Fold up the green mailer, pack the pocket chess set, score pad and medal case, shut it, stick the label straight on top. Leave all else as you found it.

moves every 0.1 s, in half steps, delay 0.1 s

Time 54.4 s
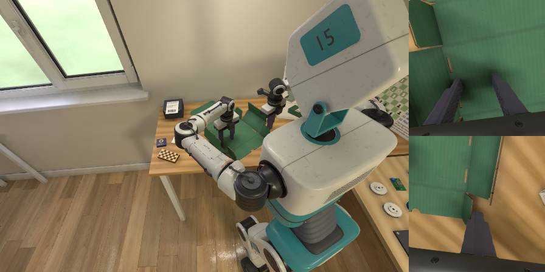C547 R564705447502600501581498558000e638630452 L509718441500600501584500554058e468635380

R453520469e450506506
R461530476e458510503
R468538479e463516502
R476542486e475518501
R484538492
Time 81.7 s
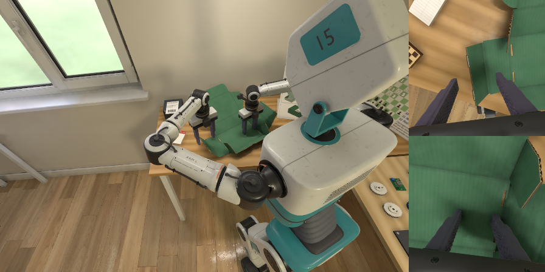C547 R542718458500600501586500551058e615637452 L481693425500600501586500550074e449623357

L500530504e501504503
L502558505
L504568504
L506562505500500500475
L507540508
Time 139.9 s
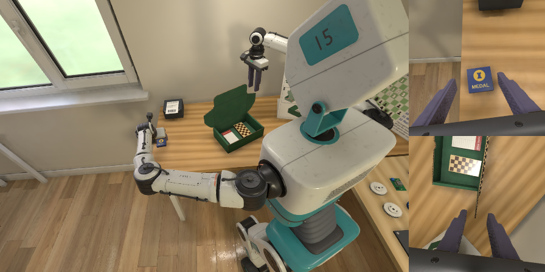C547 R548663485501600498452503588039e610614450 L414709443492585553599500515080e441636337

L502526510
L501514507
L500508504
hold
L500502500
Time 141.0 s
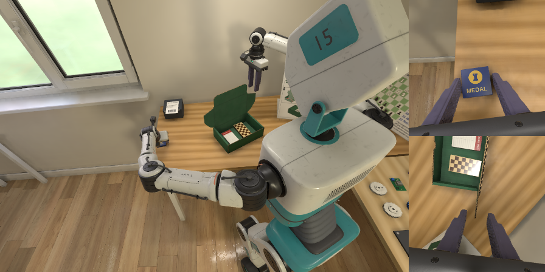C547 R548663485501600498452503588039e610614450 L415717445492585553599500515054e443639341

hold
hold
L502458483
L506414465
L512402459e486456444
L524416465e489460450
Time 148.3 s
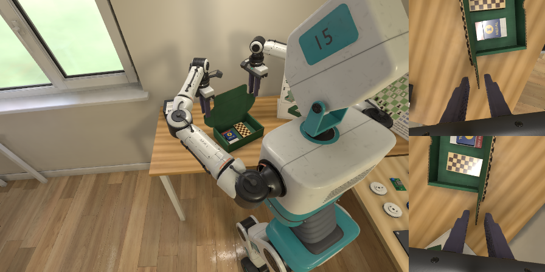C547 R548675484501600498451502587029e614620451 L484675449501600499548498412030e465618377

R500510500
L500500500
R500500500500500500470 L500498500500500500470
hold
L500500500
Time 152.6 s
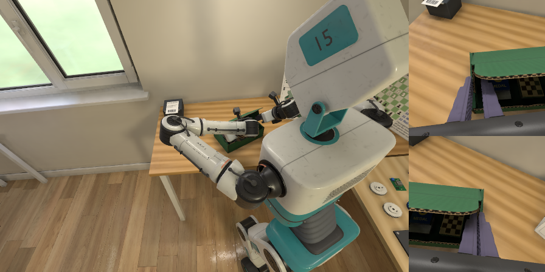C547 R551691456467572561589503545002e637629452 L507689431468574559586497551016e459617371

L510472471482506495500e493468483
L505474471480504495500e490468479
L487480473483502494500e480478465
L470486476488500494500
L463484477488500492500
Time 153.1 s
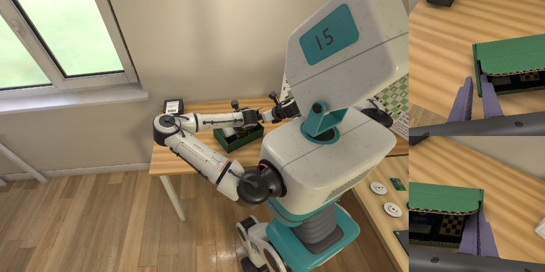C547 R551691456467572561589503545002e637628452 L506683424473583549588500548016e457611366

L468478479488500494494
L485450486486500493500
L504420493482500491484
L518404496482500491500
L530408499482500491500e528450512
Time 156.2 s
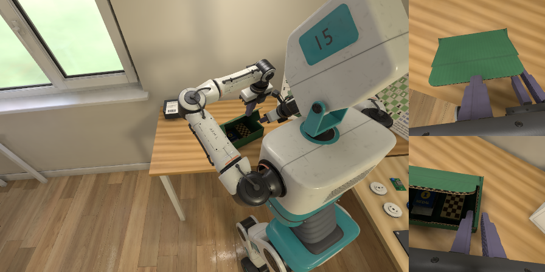C547 R559689451471581552587500548016e645625450 L534663435488597523588500548000e478599380

R547494531488500494500e573488476
R530494547482500491500e544480480
R505492570476500486500e507482495
R484488586471500483500e470486510
R471484588469500482500e444484519 L499502502
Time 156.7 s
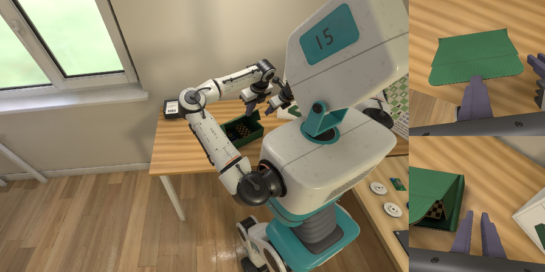C547 R564687466481592535587500548016e652621447 L534663435488597523588500548000e478599380

R459488580468500484517e417488523
R444496566470500489500e406498522
R427508546471500495540e394510518
R410518526471498499540e383514510
R401526510474498503540
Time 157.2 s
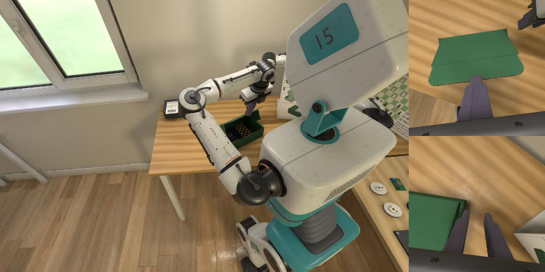C547 R550686481489599508587506549039e632620452 L534663435488597522588500548000e478599380

R400530499479500503540
R401532483486500502500
R405534466
R420540459
R442550464
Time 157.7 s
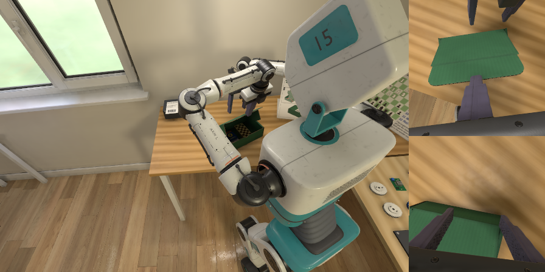C547 R521695475488599492587514548090e597628448 L534663435488597522588500548000e478599380

R466560474e478522491
R487568482
R497556487
R500528496
hold
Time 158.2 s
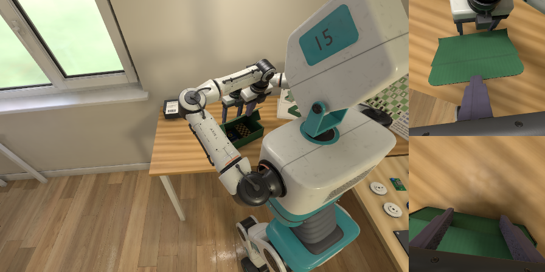C547 R517709471488599493587514548090e594634446 L534663435488597522588500548000e478599380

hold
L503518495504500502500
L506532488507500504500
L508540484511500505500
L506544488512500506500
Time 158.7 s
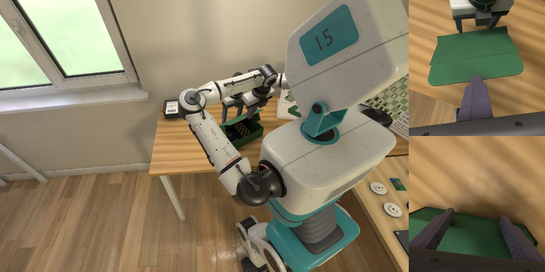C547 R517708471488599494587514548090e594634446 L535666432486596526588500548000e478599380

R501502498 L501544494515500510500e508498506
L496542503517500511500e512496506
L494544508518498509500
L492546512516498508500
L492544512512500508500
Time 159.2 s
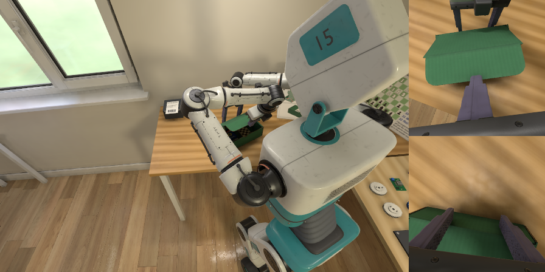C547 R517708472487599494587514547090e594634446 L536677430479589539588499548000e480599381

L491540513508500506500
L491540513
L492538512
L494526508
hold
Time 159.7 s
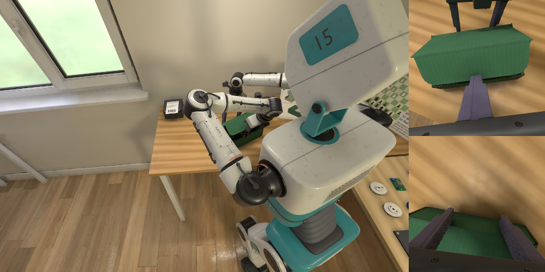C547 R517709471487599494587514547090e594634447 L535687433476587544588500548000e482605385

L499504502
hold
L499498502498500499500
L497476501484500492500
L499454502471500483500
L500456500478500486500
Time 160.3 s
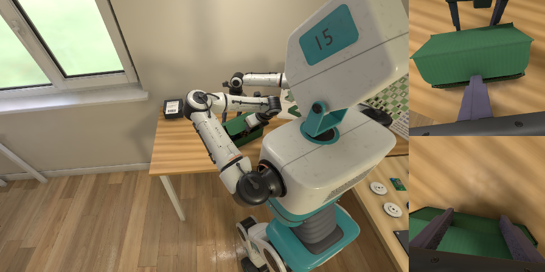C547 R517708471487599494587514547090e594634447 L534685433478589539588500548000e481604384

R501494498 L500470500
R499454502 L500478500e501484494
R496416503502500496500 L501480498
R499420484506500488500 L501488498
R504448462509500482500 L500496500
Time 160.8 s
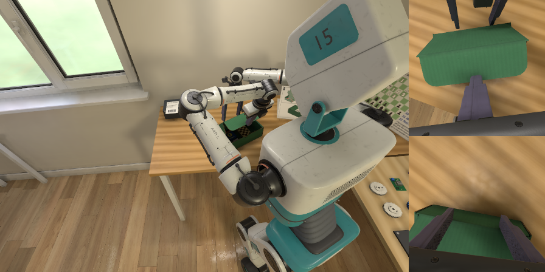C547 R516699471488599494587513548090e593629446 L535677433483594530588500548000e478601381

R506478461508500484500
R507496468505500489500
R505506480
R504506493 L500504500
R504510493 L502520501
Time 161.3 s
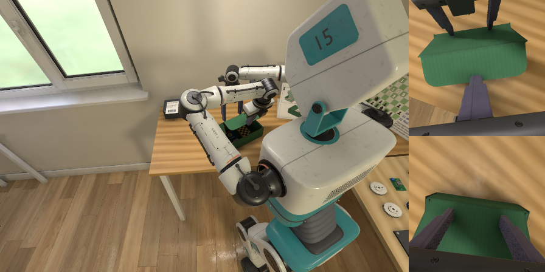C547 R518692463500600501588500548090e591624445 L535676433483594530588500548000e478601381

R505510491 L501538503
R504512493 L498546504
R504512493 L496546503
R504514493 L495544506
R504514493e504498502 L492542512
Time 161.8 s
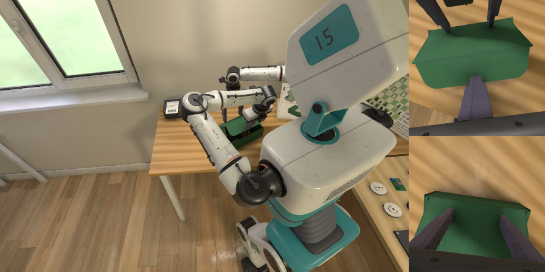C547 R518693462500600501588500548090e592624445 L535685433484594530588500548000e478606383

R504516493 L491538513
R504518493 L492536512
R504520493 L496534507
R504520493 L498532504e502512505
R503520495 L499530502e506506505
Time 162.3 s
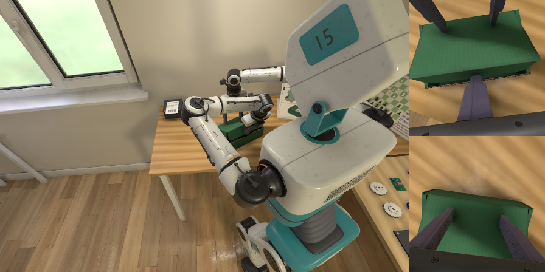C547 R519695461500600501588500548090e593624446 L534695434484594530588500548000e478611385

R502520496 L502526496e503508504
R502520496 L506512488
R502522496 L505492478
R501522498 L483464462
R501522498 L454442450
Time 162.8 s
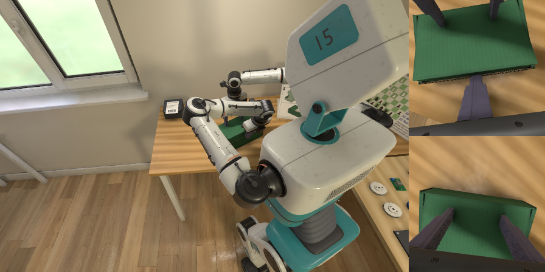C547 R520699460500600500588500548090e593626446 L535698430483594530588500548000e477611384

R500522500 L430444451500508504500
R499522502 L416460462501518512500e436466432
R499522502 L404476474502526519500
R499524502 L394488484502534523500
R499524502 L391494494502536523500
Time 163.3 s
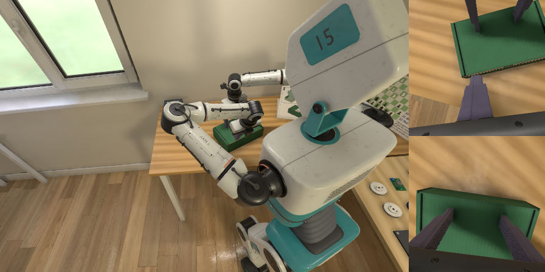C547 R520701459500600501588500548090e594627446 L513687419479591536594508534000e459604365

R502518501 L393494504502536523510
R507484504 L401494524503540526507e462504429
R520448505496500498485 L406492544503542529509e474502444
R548440515 L413488561505544530500e481504457
R578460524500500500472 L417488570507546530503e487508469
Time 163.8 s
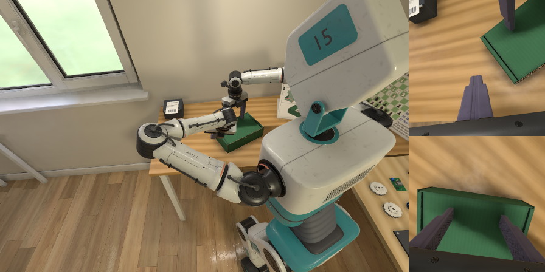C547 R523694460500600500588500548090e599623448 L485685426474584547595530498004e448606346

R594476527 L418490577506546532500e488510476
R597478529500500500460 L418490577505546530504e490508479
R598480527498500499473 L417490575505546530500
R598480527498500499481 L419490576507546530504
R597480529e587490497 L421490577507546530500e491526495
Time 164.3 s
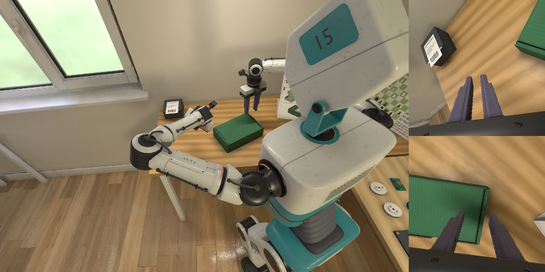C547 R546687467500600501588500548048e620620452 L465683444476576561577553464015e446608341

R590480525 L422492575505546530504
R555488515 L422492575506546528500e498522513
L425492574506544528504e501524521
L434492565505538525500
L444492557505534521500
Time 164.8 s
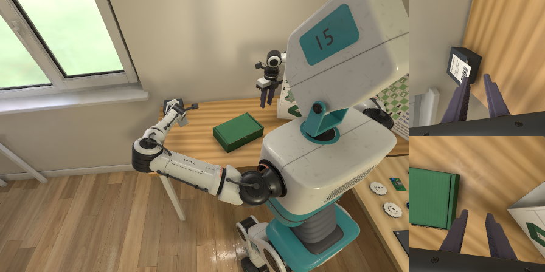C547 R564684472500600500588500548035e636619451 L441680466486567573535573441027e445614345

R502500501 L451490553508532520503
L451502552508530520500
L456514547509528518500
L473530531512518511500
L490540515515506505500
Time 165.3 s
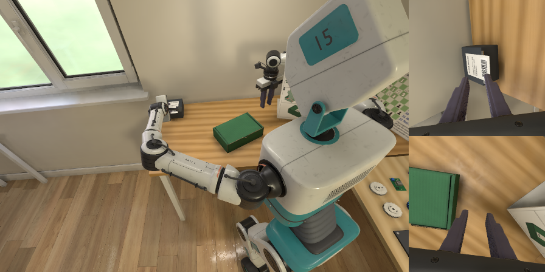C547 R564684472500600500588500548035e636619451 L429680478496561579506579439030e446626352

L498544508519500503500
L501544507517500502500
L501530503509498500500
hold
L502500501
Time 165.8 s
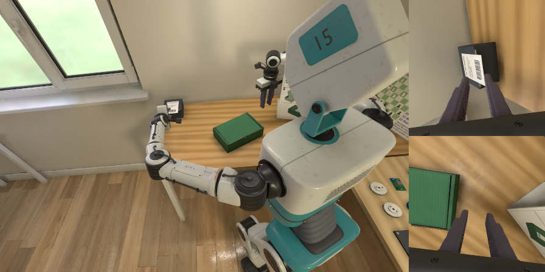C547 R564684472500600500588500548035e636619451 L427691481496550586502586450030e446638351

hold
L501504503503502499500
L504516513515502501500
L506530523526502502500
L503532526522500500500
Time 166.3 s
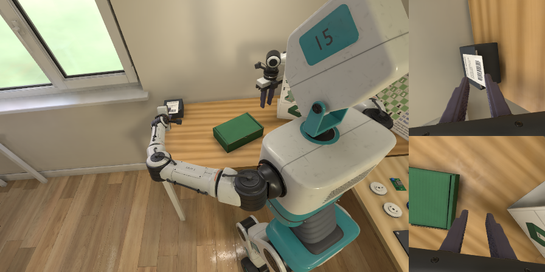C547 R564684472500600500588500548035e636619451 L428692482497546589502589454030e447643351

L495520529513498500500
L498508535
L500506536504500500500
L499504524
hold
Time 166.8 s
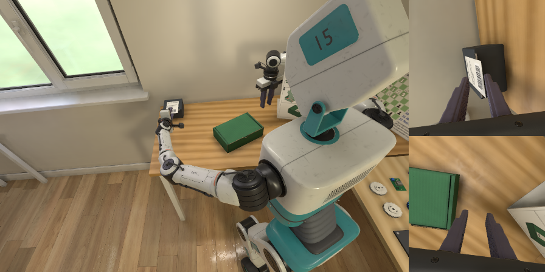C547 R564684472500600500588500548035e636619451 L428697491497535594502594465030e456659360

L500500500
L500500500502498501470
hold
L500500500500500500500
hold
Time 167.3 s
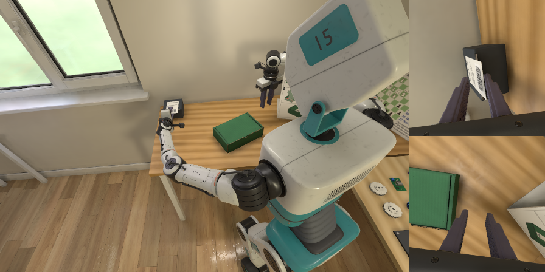C547 R564684472500600500588500548035e636619451 L428698492496534594502594466030e457659359

hold
hold
hold
hold
L500492491
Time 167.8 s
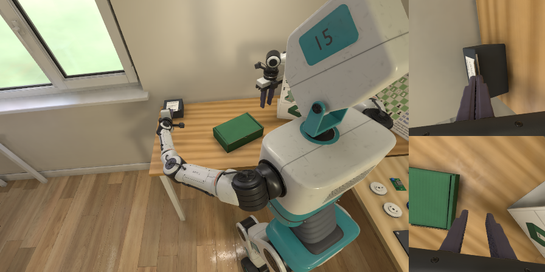C547 R564684472500600500588500548035e636619451 L428698492496534594502594466000e456659360

L501482480498500499500
L503468468489500499500
L503450463482502500500
L500446460478502500500
L504448457476500499500
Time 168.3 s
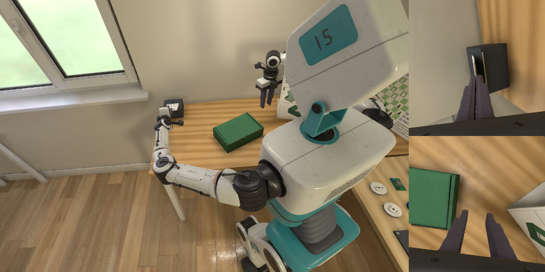C547 R564684472500600500588500548035e636619451 L428690486497540591501592460000e449647353

L514454460477498497500
Re500498500 L527462464481498497500e490424479
L543476472489496499500
L554490478496492500500
L564498481500492500500
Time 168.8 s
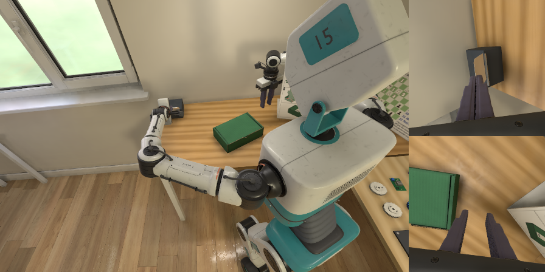C547 R564684472500600500588500548035e636618451 L434679476495555583503583445000e444625347

L573500481501492498500
L580502480501490498500
L587500479503488499500e497516496
L594498478502488501500e502516510
L599496476502488501500e505518521
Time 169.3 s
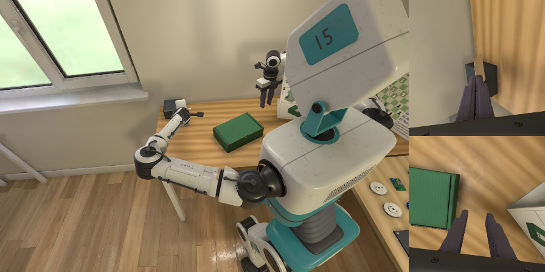C547 R564684472500600500588500548035e636619451 L454679470487555583508584446000e443623344

L600498475503488499500e511518532
L600500474503486499500e516512544
L600500474502486501500e526508560
L600500474502488501500e535506569
L600502474502488501500
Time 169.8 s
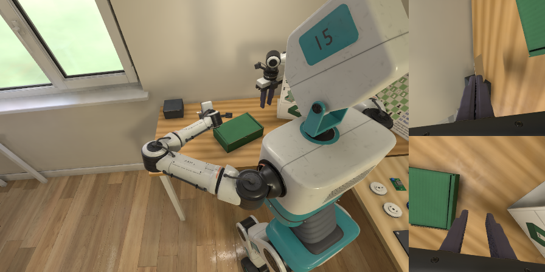C547 R564684472500600500588500548035e636618451 L485678462476552582515585450000e449628358

L600502474502488501500
L600500474500488500500
L599500474500486500500
L599500472502486501500
L601502473502486501500e599516579
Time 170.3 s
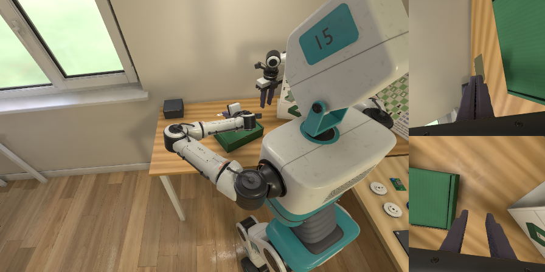C547 R564684472500600500588500548035e636618451 L512678455466551579521586453000e467632380

L600500474502488501500e603512570
L577500481502490501500
L534500490
L506498496
hold
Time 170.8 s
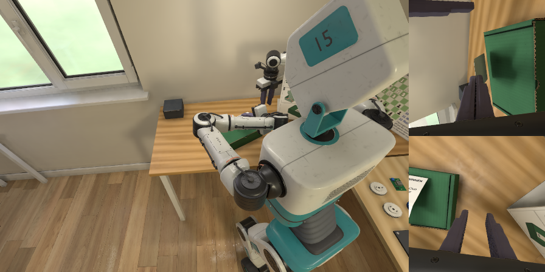C547 R564684472500600500588500548035e636619451 L531678450459550577524587456000e484634391

hold
L498502499
L495504497
L494522499500498500500
L497540501
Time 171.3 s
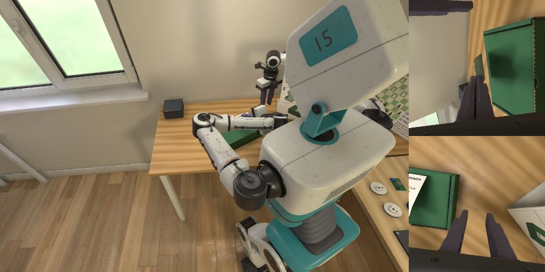C547 R564684472500600500588500548035e636619451 L530679449459550577524587456000e484635391

L505540494502500501500
L509532487504500502500
L509528482505500503500
L507528486505500503500
L508528488504500502500
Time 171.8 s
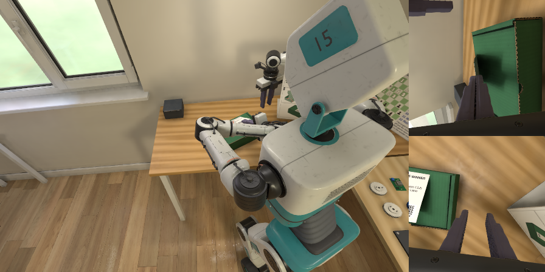C547 R564684472500600500588500548035e636619451 L532689446458547578523588459000e487642391

L505530489504500502500
L505530491505500503500
L504528493505500503510
L503516495503500504508
L502502496499500502513
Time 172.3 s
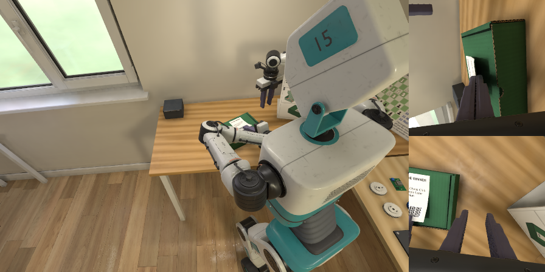C547 R564684472500600500588500548035e636619451 L533696444457543580521590463000e490647392

L501492498
L500490500
hold
L502498496
L509500482e512496504
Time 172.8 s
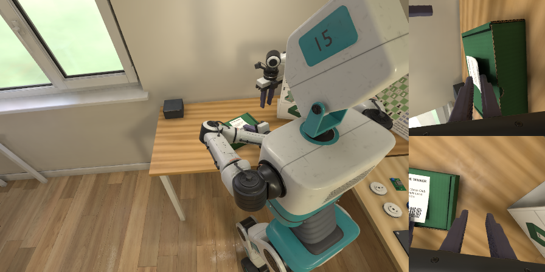C547 R564684472500600500588500548035e636619451 L533695444457543580520591463013e490646392

L516498468e521482511
L508494462497500496500e512466511
L487488464491500495500e489456504
L450478470479500489500e443424485
Re500498500 L420468473470500485500e400390458
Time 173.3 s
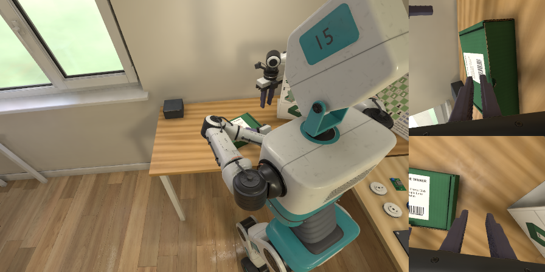C547 R564684472500600500588500548035e636619451 L534694436458545579522589460013e492640393

L406466473467498481500e379400430
R492502498 L409470472467498481518
R457508487 L414474475473500486500
R416514475 L419482479479500489534
R396518470 L420488480480500490500
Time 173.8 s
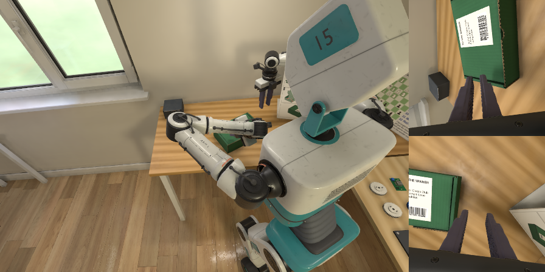C547 R558685470500600500588500548035e628619452 L509685428468573561534569436017e457618368

R395520472 L419488479482500491536
R398520471e403504489 L419488479482500491500e449488402
R400518472e403502483 L419490479482498491516
R420524477 L419490479482498491500
R444536483 L425490480484500492500
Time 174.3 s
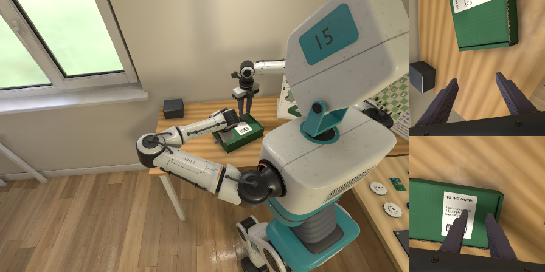C547 R532689463501600500588499548035e605621450 L489682423474584548540555426080e445616347

R471544492 L454492488491500495500
R490544497 L487496495496500498500
R499528502 L500500500
hold
hold
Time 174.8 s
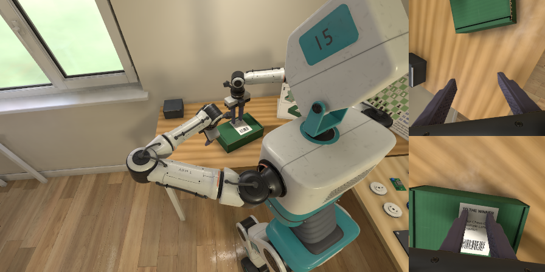C547 R524700461500600500588500548035e598626448 L478681420478588541542547422080e442617337

hold
R500512500
R500522500
R500516500
R500510500
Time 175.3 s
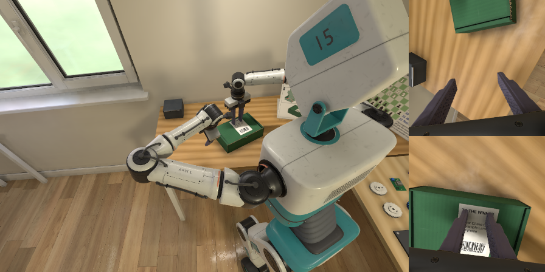C547 R524701461500600501588500548035e598627448 L479681420478588541542547422080e442617337

R500488500
R503466495
R519466467e523476507 L500498500
R532490440e539480511
R523516458
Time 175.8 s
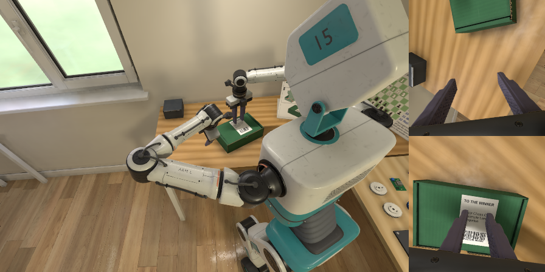C547 R527696456500600500588500548035e600624449 L478681420478588541542547422080e442617337

R509530487
R501534498
R500526500
R500514500
R500510500
